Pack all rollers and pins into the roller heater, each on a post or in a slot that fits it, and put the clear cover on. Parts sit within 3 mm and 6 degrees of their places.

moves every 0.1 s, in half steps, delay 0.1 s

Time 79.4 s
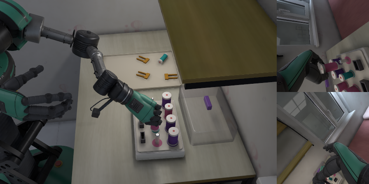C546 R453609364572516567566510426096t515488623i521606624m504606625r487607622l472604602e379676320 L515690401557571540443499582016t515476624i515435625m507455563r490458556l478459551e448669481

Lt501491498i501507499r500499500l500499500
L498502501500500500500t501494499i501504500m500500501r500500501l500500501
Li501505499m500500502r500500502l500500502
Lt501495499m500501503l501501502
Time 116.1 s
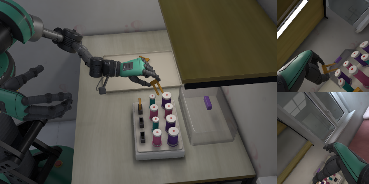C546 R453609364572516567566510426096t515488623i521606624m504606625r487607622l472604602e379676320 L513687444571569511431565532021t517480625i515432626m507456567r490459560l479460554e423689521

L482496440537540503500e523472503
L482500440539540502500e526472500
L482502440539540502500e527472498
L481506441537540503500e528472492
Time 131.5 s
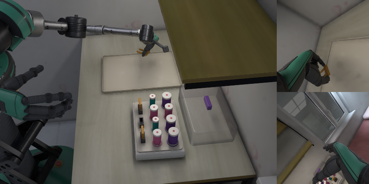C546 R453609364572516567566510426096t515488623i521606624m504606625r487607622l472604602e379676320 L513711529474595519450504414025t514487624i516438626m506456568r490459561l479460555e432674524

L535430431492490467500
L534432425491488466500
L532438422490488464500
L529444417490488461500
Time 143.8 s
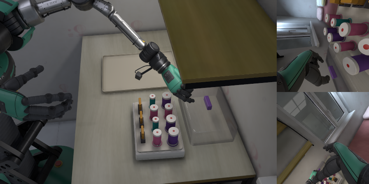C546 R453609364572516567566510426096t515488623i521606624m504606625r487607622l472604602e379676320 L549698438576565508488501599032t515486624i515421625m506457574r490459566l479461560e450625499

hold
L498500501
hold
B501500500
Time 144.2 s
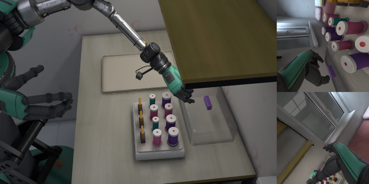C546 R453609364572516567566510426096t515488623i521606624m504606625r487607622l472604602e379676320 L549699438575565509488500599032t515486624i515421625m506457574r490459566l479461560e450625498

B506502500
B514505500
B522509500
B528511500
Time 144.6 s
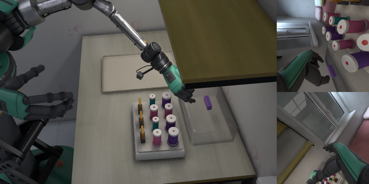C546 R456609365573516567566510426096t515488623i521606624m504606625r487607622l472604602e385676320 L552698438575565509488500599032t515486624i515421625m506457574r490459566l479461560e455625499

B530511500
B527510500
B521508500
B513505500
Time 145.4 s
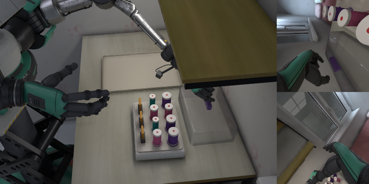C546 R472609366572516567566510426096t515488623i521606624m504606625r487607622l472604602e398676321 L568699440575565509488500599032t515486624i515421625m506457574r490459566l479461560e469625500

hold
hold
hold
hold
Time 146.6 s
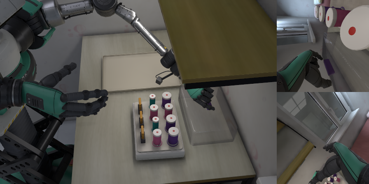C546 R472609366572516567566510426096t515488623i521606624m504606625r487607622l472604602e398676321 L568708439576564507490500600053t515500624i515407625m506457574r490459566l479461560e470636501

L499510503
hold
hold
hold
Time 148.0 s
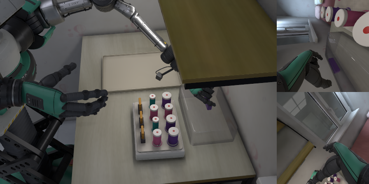C546 R472609366572516567566510426096t515488623i521606624m504606625r487607622l472604602e398676321 L568699439576564507490501600053t515500624i515407625m506457574r490459566l479461560e469626500

hold
L500496500
hold
hold
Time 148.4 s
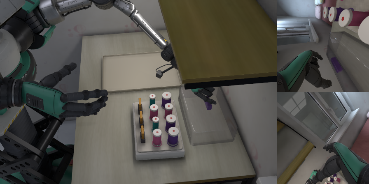C546 R472609366572516567566510426096t515488623i521606624m504606625r487607622l472604602e398676321 L568698439576564507490500600053t515500624i515407625m506457574r490459566l479461560e469625500

hold
Rm500499500
Ri498500500m500485500r500492501l500499501
Ri496500500m500453485r500462496l502480507
Ri495500500m501444465r502437471l505448499
Ri496500500m502456453r502445450l507437472
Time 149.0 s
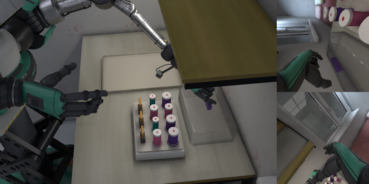C546 R472609366572516567566510426081t515488623i518606624m504563612r487569617l473583609e398676321 L568698439576564507490500600053t515500624i515407625m506457574r490459566l479461560e469625500

Rm502481463r502471453l505457453
Rr501494474l502484460
Rm501499493l500499483
Rm500499498r501500498l501500497
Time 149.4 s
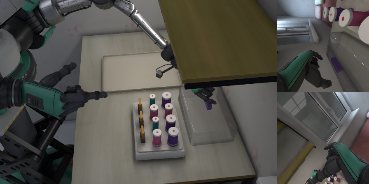C546 R472609366572516567566510426072t515488623i515605624m506544575r490540571l478538563e398676321 L568698439576564507490500600053t515500624i515407625m506457574r490459566l479461560e469625500

R503500501497498499500t500505501i500490501r500500495l501500496
R511502503489494497500t500511501
R523504503478490495500t500508501i500491501
R535504504466484490500t500506500i500496500
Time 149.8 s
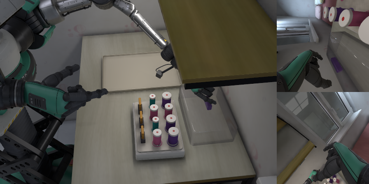C546 R476610367569522569571500429057t515497624i515595625m506543574r490540566l479539559e398676321 L568698439576564507490500600053t515500624i515407625m506457574r490459566l479461560e469625500

R544508506459480487500t500503501i500495501
R548514506455478488500t500510501i500489501m500500498r500501498l500501499
R549518508452478487500t500502500i499500500m500501500r500501500l500501500
R549524508453478484500m500501500
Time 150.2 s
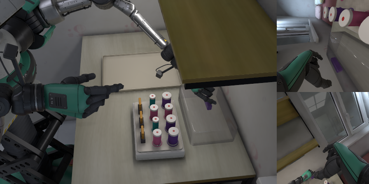C546 R485613368561538569579475444047t515503625i515587626m506544573r490540565l479539559e398674320 L568698439576564507490500600053t515500624i515407625m506457574r490459566l479461560e469625500

R549530508454476486500m500500501r500500501l500500501
R549536508452476487500
R548540510452478487500
R548544510452478487500
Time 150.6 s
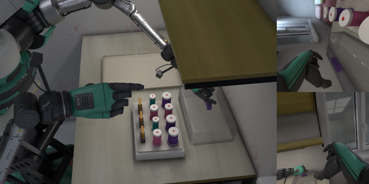C546 R495622370553557563583452472053t515500624i515593625m506544574r490540566l478539560e400672320 L568698439576564507490500599053t515500624i515407625m506457574r490459566l479461560e469625500

R548548510451478485500
R548554510451476485500
R547558511452476487500
R547560511452478487500
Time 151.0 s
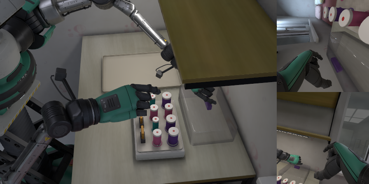C546 R506634372549572549580440507053t515500624i515593625m506544574r490540566l478539560e404671322 L568698439576564507490500599053t515500624i515407625m506457574r490459566l479461560e469625500

R547564511451478485500
R547568511451478485500
R547572511452476487500
R547576511452476487500
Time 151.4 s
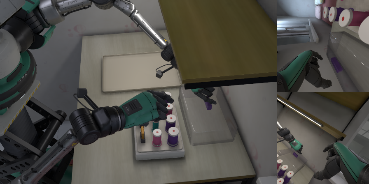C546 R516649373550581530570442542053t515500624i515593625m506544574r490540566l478539560e410671326 L568698439576564507490500599053t515500624i515407625m506457574r490459566l479461560e469625500

R547576511451478485500
R545578512451478485500
R545582512452476487500
R547584511452476487500
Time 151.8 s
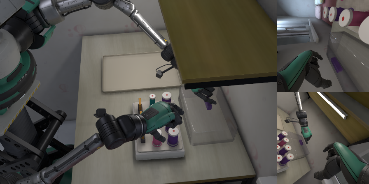C546 R527666375555583510554456572053t515500624i515593625m506544574r490540566l478539560e416671331 L568698439576564507490500599053t515500624i515407625m506457574r490459566l479461560e469625500

R547586511451476485500
R544586511451478485500
R542584512452478487500
R541582510455478488500
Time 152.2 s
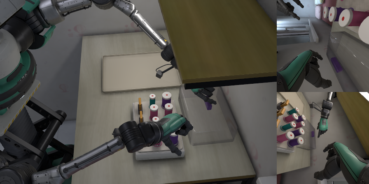C546 R537685377562578491537481591053t515500624i515593625m506544574r490540566l478539560e422672338 L568698439576564507490500599053t515500624i515407625m506457574r490459566l479461560e469625500

R535568507462482488500
R525548506471486492500
R514526503484492496500
R503510501
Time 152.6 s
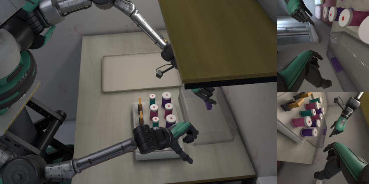C546 R544696378568571482526500597053t515500624i515593625m506544574r490540566l478539560e426672344 L568698439576564507490500600053t515500624i515407625m506457574r490459566l479461560e469625500

hold
hold
R500498500
B501500504
B505500516
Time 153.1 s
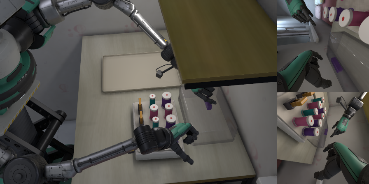C546 R544696378568571482526500597053t515500624i515593625m506544574r490540566l478539560e426672344 L568698440576564508490500599053t515500624i515407625m506457574r490459566l479461560e469625500

B509500533
B513501549
B516502560
B519502565
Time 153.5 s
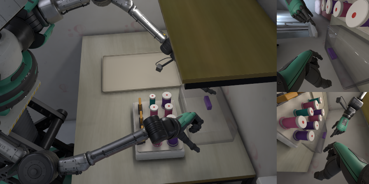C546 R555696401570571491513500599053t515500624i515593625m506544574r490540566l478539560e443672351 L571698465575564518476500597053t515500624i515407625m506457574r490459566l479461560e464625511

B519501566
B517501561
B513501552
B510501538
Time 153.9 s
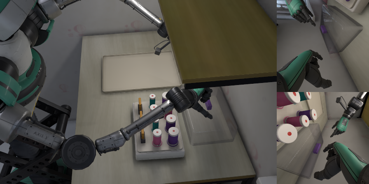C546 R565696431570571503496500600053t515500624i515593625m506544574r490540566l478539560e465672365 L571698496571564530461500592053t515500624i515407625m506457574r490459566l479461560e457625526

B506500521
hold
hold
hold
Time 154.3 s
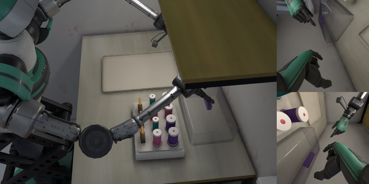C546 R567696440570571506491500600053t515500624i515593625m506544574r490540566l478539560e469672368 L569698506569564533456500590053t515500624i515407625m506457574r490459566l479461560e455625529

hold
hold
hold
R500500500
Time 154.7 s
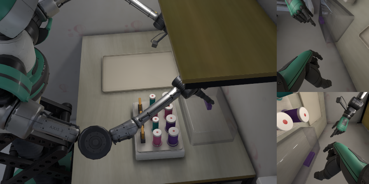C546 R567696440570571506491500600053t515500624i515593625m506544574r490540566l478539560e469672368 L569698506569564533456501590053t515500624i515407625m506457574r490459566l479461560e455625529

hold
hold
hold
R500510500
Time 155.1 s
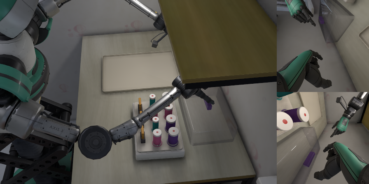C546 R567696440570571507491500600053t515500624i515593625m506544574r490540566l478539560e469672368 L569698506569564533456500590053t515500624i515407625m506457574r490459566l479461560e455625529

R502522499
R501534497500498500500
R501540497
R499542498
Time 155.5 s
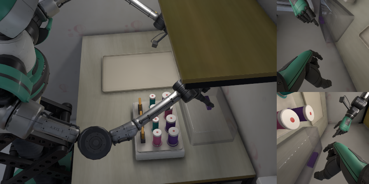C546 R567703440570571507490500599053t515500624i515593625m506544574r490540566l478539560e468674369 L569698506569564533456500590053t515500624i515407625m506457574r490459566l479461560e455625529

R500536500
R498526501
R498520501
R500510500
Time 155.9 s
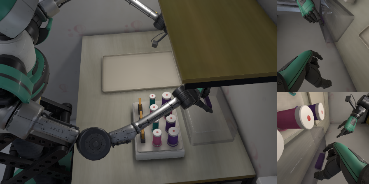C546 R568709440570571507490500600053t515500624i515593625m506544574r490540566l478539560e467676370 L569698506569564533456500590053t515500624i515407625m506457574r490459566l479461560e455625529

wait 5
Rt500503500i501497500
Rt500505500i501495500
Rt500505500i500495500
Rt500505500i500494500
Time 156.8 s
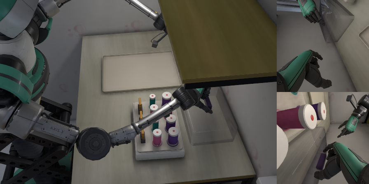C546 R568710440570571507490500600048t515503624i515589625m506544574r490540566l478539560e467676370 L569698506569564533456500590053t515500624i515407625m506457574r490459566l479461560e455625529

Rt500505500i500494500
Rt500505500i500494500
Rt500504500i500495500
Rt500499500i500495500
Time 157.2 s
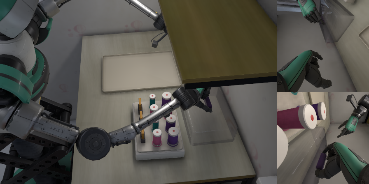C546 R568710440570571507490500600040t515508624i515583625m506544574r490540566l478539560e467676370 L569698506569564533456500590053t515500624i515407625m506457574r490459566l479461560e455625529

Rt500499500i500495500
Rt500507500i500493500m500500499r500500499
Rt500515499i501486498m500500497r500500497l501500497
Rt501523498i502481497
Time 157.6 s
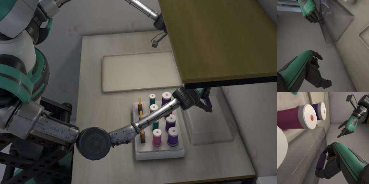C546 R568710440570571507490500600038t515509624i515579625m506544573r490540565l479539559e467677370 L569698506569564533456500590053t515500624i515407625m506457574r490459566l479461560e455625529

R499498498t501521498m500500497r500500497
R500490500t501523497i502479496m500500497r500500497l501500498
R498476501t501522497m500500497l501500498
R498450501m500500497r500500497l500500498
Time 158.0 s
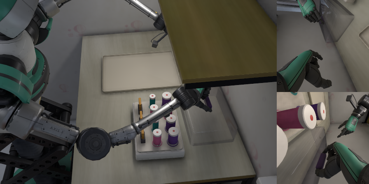C546 R568708440570571507490500599037t516510624i515579625m506544569r490540561l479540556e467676370 L569698506569564533456500590053t515500624i515407625m506457574r490459566l479461560e455625529

R500428500m500500497r500500497l500500498
R500408500
R497398499m500500497r500501497l500501498
R489400497
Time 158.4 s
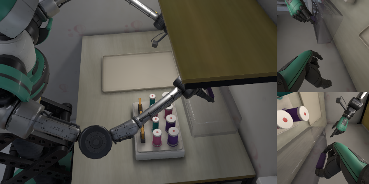C546 R567690440570571507490500599037t516510624i515579625m506544566r490540559l479540553e470670368 L569698506569564533456500590053t515500624i515407625m506457574r490459566l479461560e455625529

R474410492501500502500m500500497l500501498
R448432485e493486450
R425454478500502500500m500501498r500501499l500501499
R406478473500502500500
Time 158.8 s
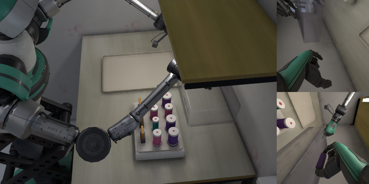C546 R555675436570571506491500600037t516510624i515579625m506544563r490541557l478541551e468667358 L569698506569564533456500590053t515500624i515407625m506457574r490459566l479461560e455625529

R398488471
R394498469501502502500t499522497r499502499
R392500470
R395502470501502502500
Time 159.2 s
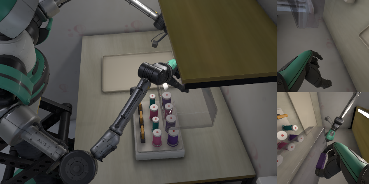C546 R533674430571570506493499600037t515510624i515579625m506545563r490543556l478542551e458671342 L569698506569564533456500590053t515500624i515407625m506457574r490459566l479461560e455625528

R403506472
R420518476
R439534481
R463546490
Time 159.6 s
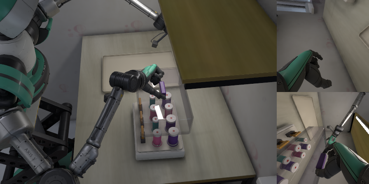C546 R518678425571570505494500600037t515510624i515579625m506545563r490543556l478542551e448672331 L569698506569564533456500590053t515500624i515407625m506457574r490459566l479461560e455625529

R481552495
R493552500
R497550499
R497538499
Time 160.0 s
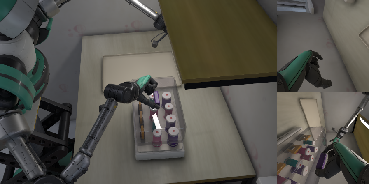C546 R516690425571571505494499600037t515510624i515579625m506545563r490543556l478542551e443675329 L569698506569564533456500590053t515500624i515407625m506457574r490459566l479461560e455625529

R499524498
R500510500
hold
hold
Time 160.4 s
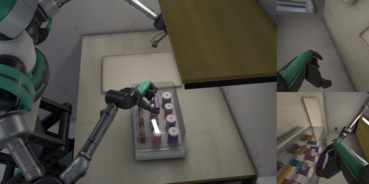C546 R516693424571571505494500600037t515510624i515579625m506545563r490543556l478542551e442676329 L569698506569564533456500590053t515500624i515407625m506457574r490459566l479461560e455625529

hold
hold
hold
hold
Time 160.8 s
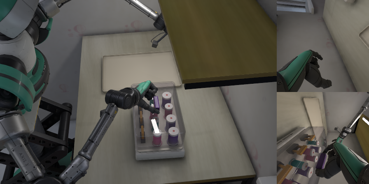C546 R516693424571571505494500600037t515510624i515579625m506545563r490543556l478542551e442676329 L569698506569564533456500590053t515500624i515407625m506457574r490459566l479461560e455625529

R497496499
hold
hold
hold
R500500500
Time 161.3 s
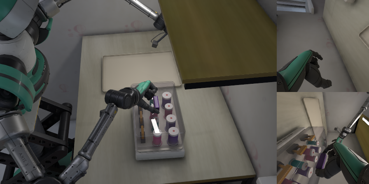C546 R516693424571571505494500600037t515510624i515579625m506545563r490543556l478542551e442675329 L569698506569564533456500590053t515500624i515407625m506457574r490459566l479461560e455625529

R502506499
R502512496499502498500
R502514496
R501516497497500499500
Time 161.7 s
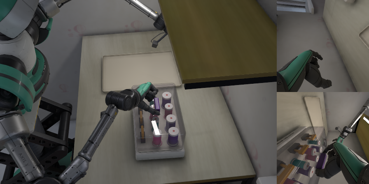C546 R517696424571570504495500600037t515510624i515579625m506545563r490543556l478542551e441676329 L569698506569564533456500590053t515500624i515407625m506457574r490459566l479461560e455625529

R499516498
R498512501500500500500
R498508501
hold
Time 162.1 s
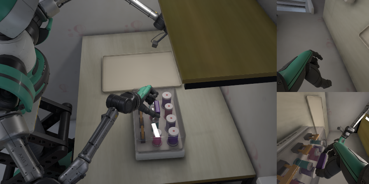C546 R517699424571570504494501600037t515510624i515579625m506545563r490543556l478542551e441677329 L569698506569564533456500590053t515500624i515407625m506457574r490459566l479461560e455625529

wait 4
Rt500511499i501489499
R500498500t501500500i500499500
R500496500t500499500i500501500
R500494500t500499500i500502500
R500488500t499499500i500502500
R497478499t500498500i500503500
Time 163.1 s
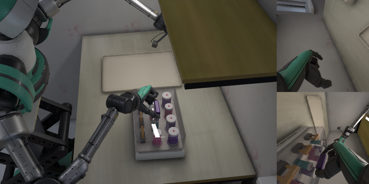C546 R517698424571570504494501600041t515508624i515581625m506545563r490543556l478542551e441677329 L569698506569564533456500590053t515500624i515407625m506457574r490459566l479461560e455625529

R490464499t500492500i500510500m500499504r500498504l500499502
R480450498t500488500i500514500m500499506r500499503l501498505
R464440499t500491500r500498507l500499504
R450438498t500496500m500500506
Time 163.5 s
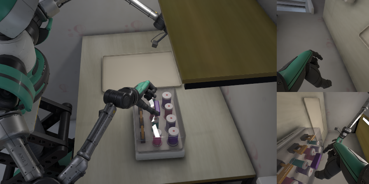C546 R513688423571570504494501600057t515497624i515595625m506544568r490541560l478540555e442673327 L569698506569564533456500590053t515500624i515407625m506457574r490459566l479461560e455625529

R442440498m500500506r500500504l500500502
R444442497r500500502
R456456497m500500503r500500502l501500502
R471472499
